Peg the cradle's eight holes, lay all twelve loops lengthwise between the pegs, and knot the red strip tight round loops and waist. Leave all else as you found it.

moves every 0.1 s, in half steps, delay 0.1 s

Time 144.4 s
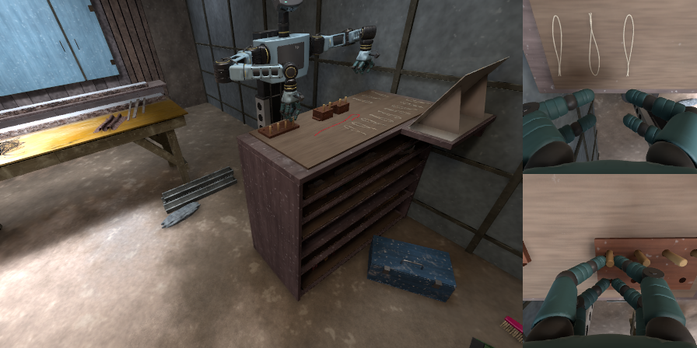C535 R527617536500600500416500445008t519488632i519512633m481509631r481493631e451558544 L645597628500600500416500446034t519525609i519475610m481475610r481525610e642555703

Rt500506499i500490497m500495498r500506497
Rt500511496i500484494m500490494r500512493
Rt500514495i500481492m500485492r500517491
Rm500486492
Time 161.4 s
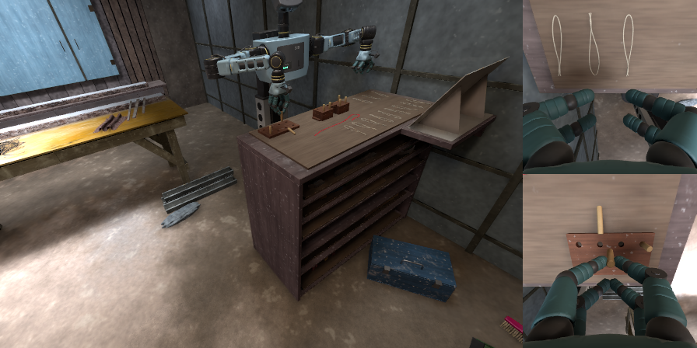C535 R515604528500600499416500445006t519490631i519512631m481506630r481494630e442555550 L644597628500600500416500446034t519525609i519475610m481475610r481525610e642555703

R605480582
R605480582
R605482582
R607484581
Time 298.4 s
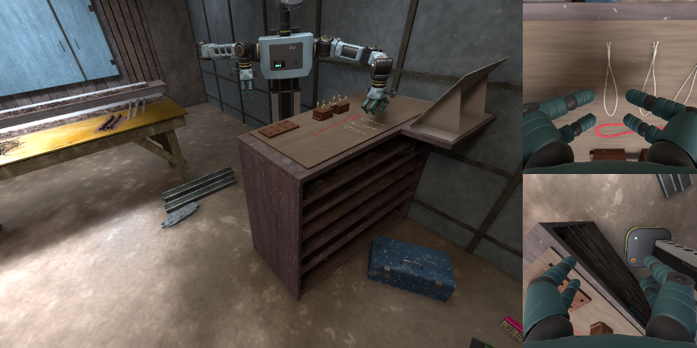C535 R475596571500600500504500600090t518447631i519553631m481553631r481447631e415545619 L628621529500600500416500446034t519525609i519475609m481475610r481525610e644568604

L500550496498498499500
L500544500t500495500i500505500m500504500r500496500
L499528502
Lt500495500m500504500r500496500
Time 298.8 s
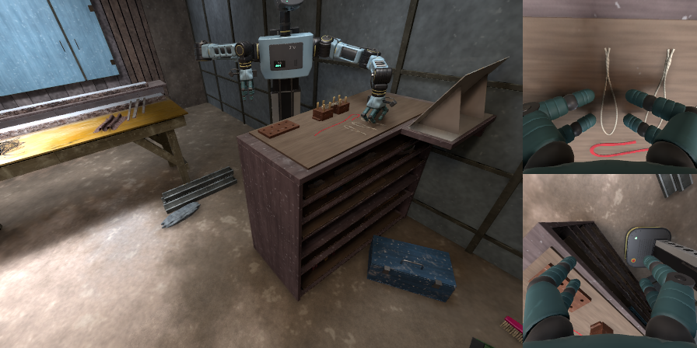C535 R475596571500600500504500600090t518447631i519553631m481553631r481447631e415545619 L628630528500600500417500444032t519524609i519476609m481475610r481525610e642571603

Lt500495500i500505500m500506500r500494500
L501502503t500495500i500505500
Lt500495500i500505500m500505500r500495500
Lt500495500i500505500m500505500r500495500
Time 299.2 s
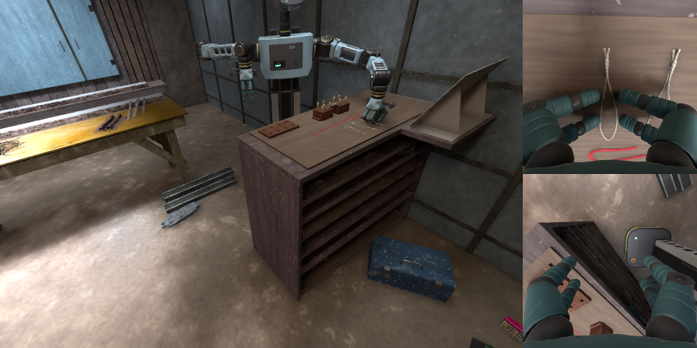C535 R475596571500600500504500600090t518447631i519553631m481553631r481447631e415545619 L628632528500600500417500444019t519517609i519482609m481481609r481518609e642572603

Lt500495500i500505500m500505500r500495500
Lt500495500i500505500m500505500r500495500
Lt500495500i500505500m500505500r500495500
Lt500495500i500505500m500505500r500495500
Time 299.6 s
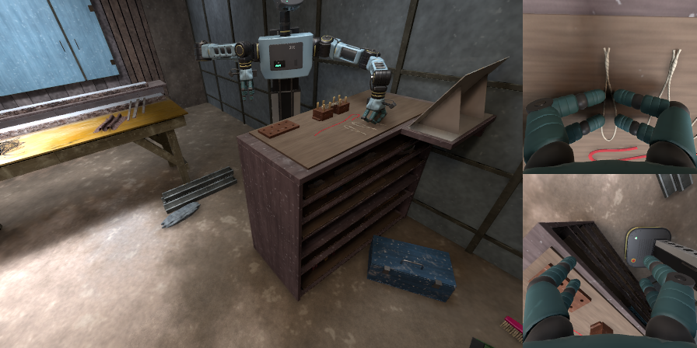C535 R475596571500600500504500600090t518447631i519553631m481553631r481447631e416545619 L628632528500600500417500444007t519511609i519488609m481487609r481513609e642572603

Lt500495500i500505500m500505500r500495500
Lt500495500i500505500m500505500r500495500
Lt500495500i500505500m500505500r500495500
Lt500495500i500505500m500505500r500495500
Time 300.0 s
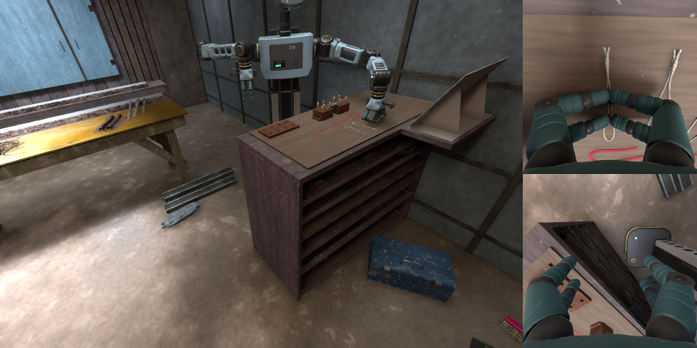C535 R475596571500600500504500600090t518447631i519553631m481553631r481447631e415545619 L628632528500600500417500444000t519505609i519493609m481492609r481507609e642572603

Lm500505500r500495500
Li500506499m500506499r500494499
Li500507498
Lt500497498i500503498m500502498r500497498
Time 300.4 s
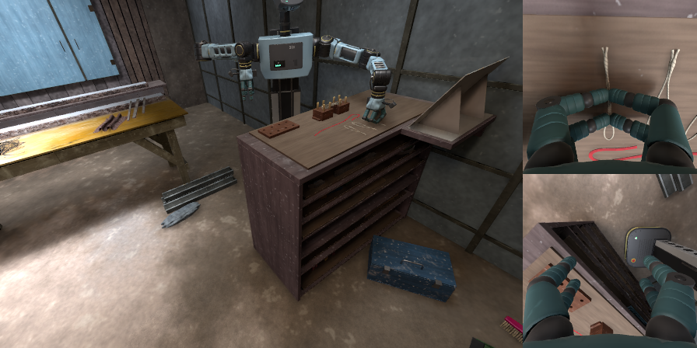C535 R475596571500600500504500600090t518447631i519553631m481553631r481447631e416545619 L628631528501600500417500444000t519504611i519493611m481494611r481506611e642571603

Lt500492493i500511491m500510491r500489491
Lt500487488i500518483m500517483r500482483
Lt500484484i500522477m500522477r500479477
Lt500485485m500521478
hold
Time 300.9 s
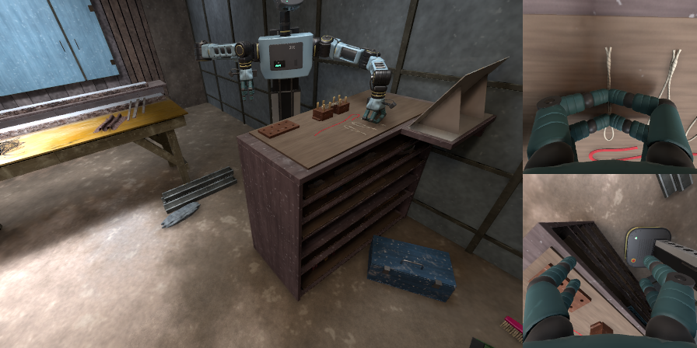C535 R475596571500600500504500600090t518447631i519553631m481553631r481447631e416545619 L629632528500600500417500444000t519503610i519494610m481495610r481504610e642572603

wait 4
L499496502
L498468503
L494436506500496500500
L485420516500478500500
L474426526499456502500
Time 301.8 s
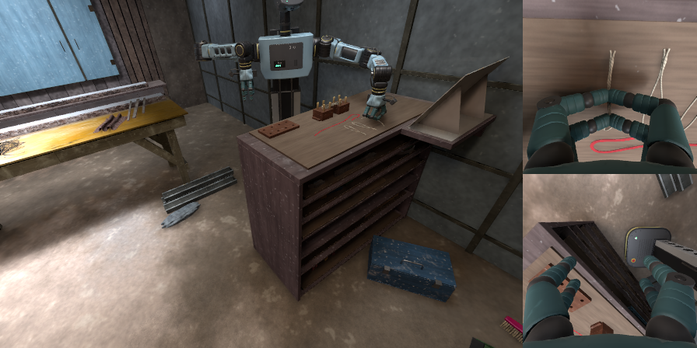C535 R475596571500600500504500600090t518447631i519553631m481553631r481447631e415545619 L628626528501600500418500443000t519503610i519494610m481495610r481504610e643570603

L463440536500436500500
L455450540502424501500
L452454543502418501500
L450456546502416501500
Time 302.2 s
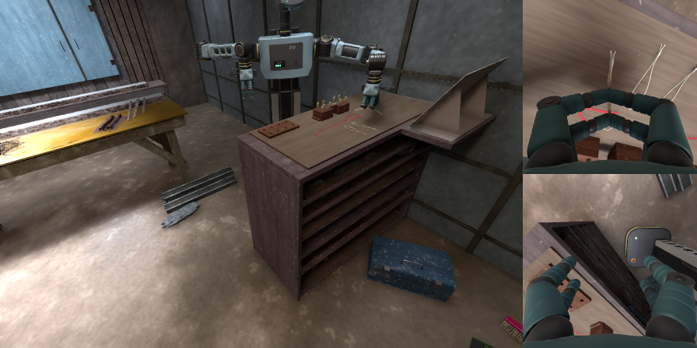C535 R475596571500600500504500600090t518447631i519553631m481553631r481447631e415545619 L622615534500600499445500417000t519503610i519494610m481495610r481504610e645567606

L450456546502416501500
L448458548502416501500
L448464548502416501500e507486507
L445470550502418501500e506492506
